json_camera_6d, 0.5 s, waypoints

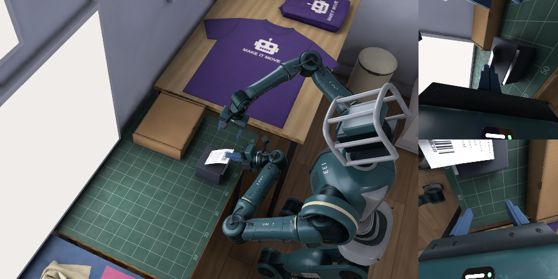R 83 -33 1865, -17 56 81, -91 -41 9, 74. L 79 66 1773, -85 -5 53, 34 71 62, 0. Base. Camera 1579, 6 -61 -79
{"right": {"position": [0.083, -0.033, 1.865], "rotation": [-0.381, 0.725, -0.573, -0.909, -0.406, 0.092], "gripper": 0.074}, "left": {"position": [0.079, 0.066, 1.773], "rotation": [0.408, -0.704, 0.581, 0.344, 0.708, 0.617], "gripper": 0.000}, "base": [0.000, 0.000, 0.000]}

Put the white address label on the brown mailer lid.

{"right": {"position": [0.084, -0.032, 1.865], "rotation": [-0.381, 0.725, -0.573, -0.909, -0.406, 0.092], "gripper": 0.074}, "left": {"position": [0.075, 0.045, 1.750], "rotation": [0.409, -0.704, 0.581, 0.363, 0.710, 0.603], "gripper": 0.000}, "base": [0.000, 0.000, 0.000]}
